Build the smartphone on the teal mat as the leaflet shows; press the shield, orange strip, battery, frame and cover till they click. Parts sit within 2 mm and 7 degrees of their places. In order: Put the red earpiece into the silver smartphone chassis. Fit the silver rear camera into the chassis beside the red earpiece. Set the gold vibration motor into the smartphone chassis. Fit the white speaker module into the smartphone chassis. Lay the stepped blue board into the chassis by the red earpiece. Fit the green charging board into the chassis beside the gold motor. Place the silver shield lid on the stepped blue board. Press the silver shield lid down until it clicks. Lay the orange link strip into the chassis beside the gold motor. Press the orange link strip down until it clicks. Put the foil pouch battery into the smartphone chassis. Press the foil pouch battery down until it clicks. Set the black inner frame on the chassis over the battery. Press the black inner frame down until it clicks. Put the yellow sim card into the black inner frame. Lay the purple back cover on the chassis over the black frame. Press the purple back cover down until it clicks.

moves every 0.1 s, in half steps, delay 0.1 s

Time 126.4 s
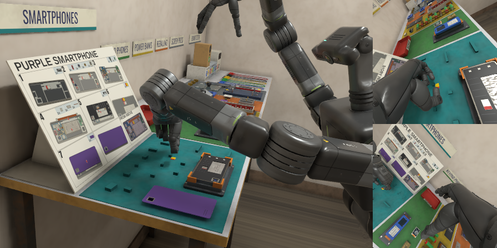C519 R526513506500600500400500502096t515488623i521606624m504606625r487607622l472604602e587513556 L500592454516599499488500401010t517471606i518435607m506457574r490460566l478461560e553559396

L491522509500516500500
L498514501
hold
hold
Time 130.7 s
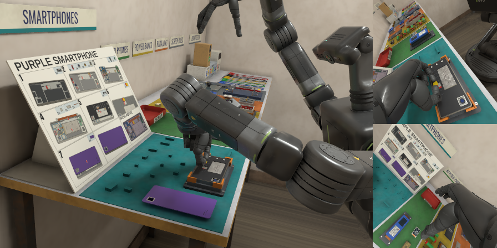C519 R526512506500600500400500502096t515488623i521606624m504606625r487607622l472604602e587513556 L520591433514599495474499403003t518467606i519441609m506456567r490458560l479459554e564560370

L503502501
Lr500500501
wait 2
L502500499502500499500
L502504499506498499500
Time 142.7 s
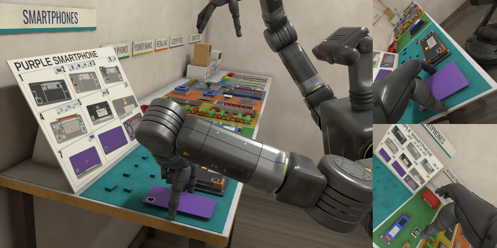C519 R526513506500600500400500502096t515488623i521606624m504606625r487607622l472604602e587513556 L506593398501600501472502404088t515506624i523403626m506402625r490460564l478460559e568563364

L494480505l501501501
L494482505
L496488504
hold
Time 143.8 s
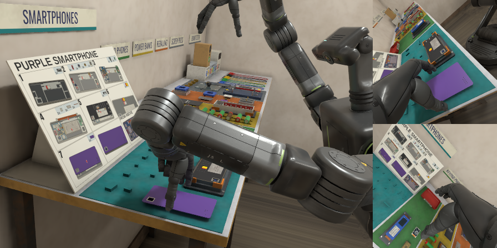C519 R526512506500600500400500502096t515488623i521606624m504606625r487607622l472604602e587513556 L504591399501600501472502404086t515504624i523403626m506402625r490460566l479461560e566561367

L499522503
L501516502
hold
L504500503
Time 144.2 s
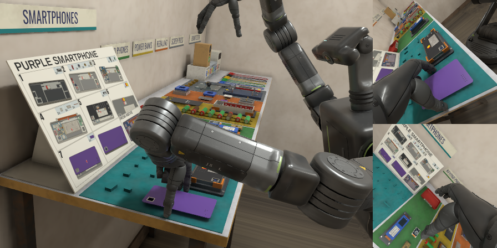C519 R526513506500600500400500502096t515488623i521606624m504606625r487607622l472604602e587513556 L503594399500600502472502404086t515504624i523403626m506402625r490460566l479461560e566563366

Lm500501500
Lt500495500i500503500m500505500
hold
Lt500495500i500503499m500505500
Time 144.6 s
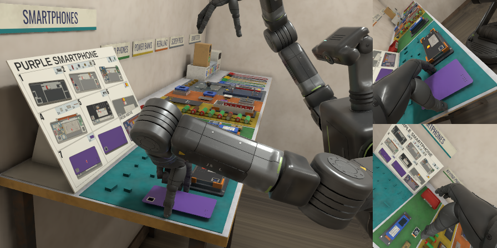C519 R526512506500600500400500502096t515488623i521606624m504606625r487607622l472604602e587513556 L504594399500600502472502404081t515502624i523406626m506406625r490460566l479461560e567563366

Lt500494500i500503499m500505500
Lt500494500i500504500m500505500
Lt500494500i500506500m500505500
Lt500493500i500506500m500505500
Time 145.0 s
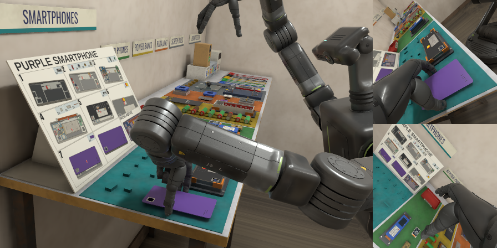C519 R526513506500600500400500502096t515488623i521606624m504606625r487607622l472604602e587513556 L504594399500600502472502404072t515498624i523411625m506411625r490460566l479461560e567563366

Lt500498500i500505500m500505500
Lt500495501i500501501m500501500
Lt500490501i500503501m500503500r500500498l500499498
Lt500488500r500500497l501500497
Ll501500497
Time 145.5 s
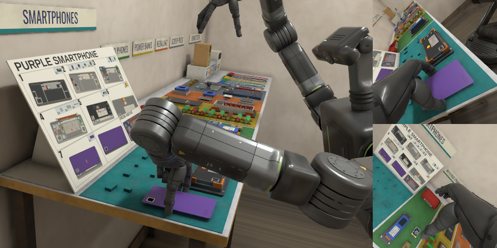C519 R526513506500600500400500502096t515488623i521606624m504606625r487607622l472604602e587513556 L504594399500600502472502404069t515497624i524412626m506412626r490460564l479461558e567563366

Lt501489500i500504499m500504499r500500497l501500497
Lr500500497
Ll500500498
Lr499500497l500500498
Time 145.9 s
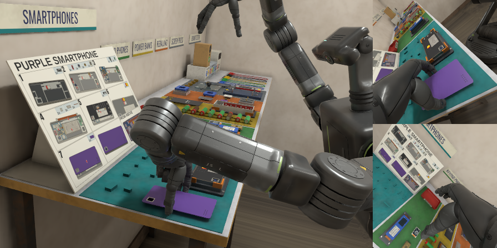C519 R526513506500600500400500502096t515488623i521606624m504606625r487607622l472604602e587513556 L504594399500600502472502404069t515496624i524412625m506412625r491460561l479461555e567563366

hold
Lr500499497l500499498
L504490503
L504478504502496499500e497486504
L509466513502486499500r499499499l500499499
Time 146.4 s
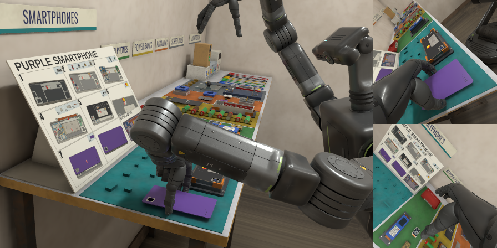C519 R526513506500600500400500502096t515488623i521606624m504606625r487607622l472604602e587513556 L504594399500600502472502404069t515496624i524412625m506412625r490459557l479460552e567562366

L516462523500474500500
L522464531500460500500
L525468537500450500500r500498499l500499499
L527476540500444500500
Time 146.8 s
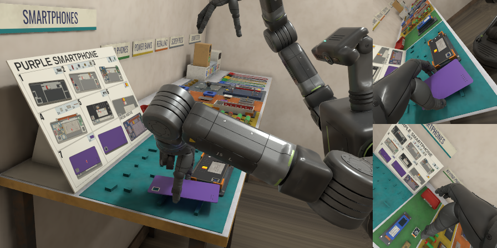C519 R526512506500600500400500502096t515488623i521606624m504606625r487607622l472604602e587513556 L506587404500600502492502400069t515496624i524412625m506412625r490458557l478459551e573560359

L528482542500440500500e548488458
L528484542500438500500
L530486541500438500500
L528490542500438500500
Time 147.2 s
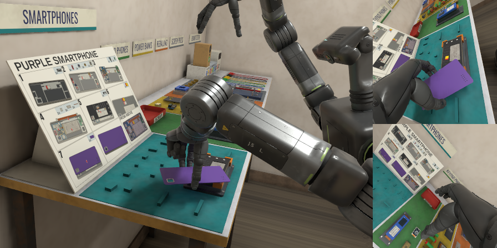C519 R526512506500600500400500502096t515488623i521606624m504606625r487607622l472604602e587513556 L512584412500600501533501406069t515496624i524412625m506412625r490457556l478458551e582558351

L528492542500438500500
L528494542500438500500
L528494542500438500500
L528496542500438500500e504470507
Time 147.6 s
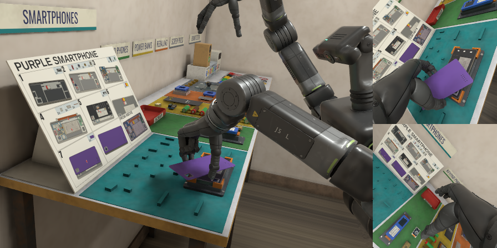C519 R526513506500600500400500502096t515488623i521606624m504606625r487607622l472604602e587513556 L517583420499600500569501427069t515496624i524412625m506412625r490457556l478458551e587555349

L528500542500440500500e497466513
L525506541500444500500e489466519
L523510537500452500500
L518514527500468500500
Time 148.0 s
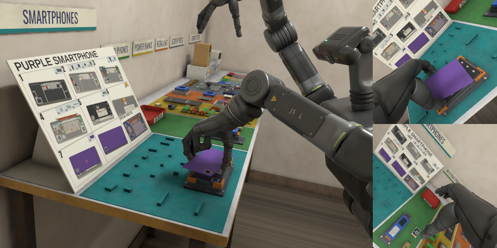C519 R526512506500600500400500502096t515488623i521606624m504606625r487607622l472604602e587513556 L521584428499600500592501460069t515496624i524412625m506412625r490457556l478458551e585548352

L513518516500482500500
L506512508
hold
L503498501
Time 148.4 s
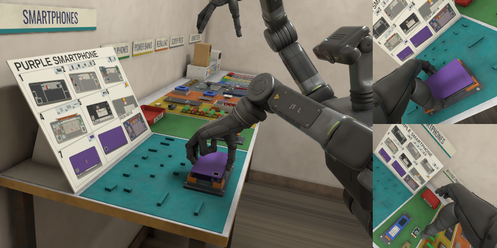C519 R526513506500600500400500502096t515488623i521606624m504606625r487607622l472604602e587513556 L523587431499600500596501471069t515496624i524412625m506412625r490457556l478458551e584548353

hold
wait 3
L502498499
hold
hold
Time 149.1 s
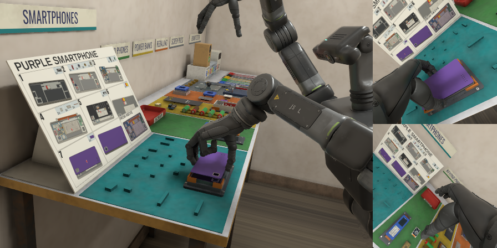C519 R526513506500600500400500502096t515488623i521606624m504606625r487607622l472604602e587513556 L523587430499600500596501471069t515496624i524412625m506412625r490457556l478458551e584548353

hold
L501502502499500498500
L501508502
L503512501
L503510501
